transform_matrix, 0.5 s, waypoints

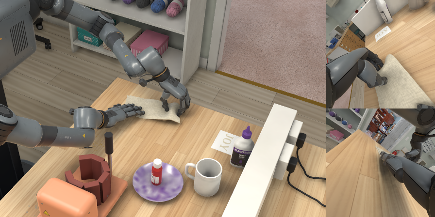R 464 114 824, 9 26 -96, 30 91 27, 29, tips 58 103 74, 33 143 96, 6 153 101, -22 144 97. L 623 249 877, -1 0 -100, -99 -15 1, 31, tips 16 -21 123, 25 -69 125, 6 -68 125, -15 -69 121. Camera 1081 -908 1982, -30 69 -66, 90 44 5
right matrix: -0.950 0.298 0.090 0.464 0.312 0.914 0.259 0.114 -0.005 0.274 -0.962 0.824; gripper: 0.029; thumb: 0.058 0.103 0.074; index: 0.033 0.143 0.096; middle: 0.006 0.153 0.101; ring: -0.022 0.144 0.097
left matrix: 0.150 -0.989 -0.006 0.623 -0.989 -0.150 -0.005 0.249 0.004 0.007 -1.000 0.877; gripper: 0.031; thumb: 0.016 -0.021 0.123; index: 0.025 -0.069 0.125; middle: 0.006 -0.068 0.125; ring: -0.015 -0.069 0.121

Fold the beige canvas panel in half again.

right matrix: -0.951 0.299 0.083 0.464 0.310 0.918 0.247 0.115 -0.002 0.260 -0.965 0.822; gripper: 0.026; thumb: 0.059 0.103 0.073; index: 0.033 0.142 0.097; middle: 0.006 0.148 0.106; ring: -0.022 0.144 0.098
left matrix: 0.149 -0.989 -0.011 0.615 -0.989 -0.149 -0.004 0.249 0.003 0.011 -1.000 0.874; gripper: 0.014; thumb: 0.017 -0.029 0.123; index: 0.025 -0.058 0.125; middle: 0.006 -0.058 0.125; ring: -0.014 -0.062 0.121
